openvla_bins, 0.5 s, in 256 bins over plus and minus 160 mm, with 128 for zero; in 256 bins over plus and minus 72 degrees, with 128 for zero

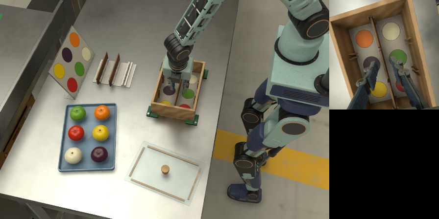R 53 -88 1404, 5 37 93, 97 18 -12, 34. Base. Camera 1174, 0 -55 -84

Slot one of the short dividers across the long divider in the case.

124 97 83 128 128 128 63 128 128 128
